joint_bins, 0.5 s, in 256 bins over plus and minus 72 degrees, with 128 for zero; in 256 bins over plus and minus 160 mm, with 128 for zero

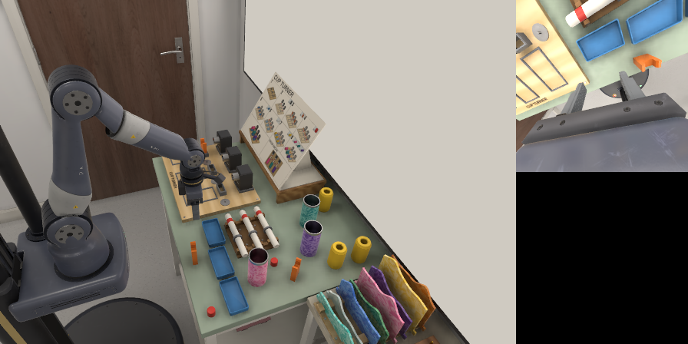R joints -5 22 107 1 50 14, 408 36 130, 0 1 -100, -16 -99 -1, 64. Torso joints 538. Base. Camera 260 -776 977, 31 70 -65, 93 -37 5

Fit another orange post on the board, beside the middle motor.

155 127 139 128 117 104 149 128 128 128 128
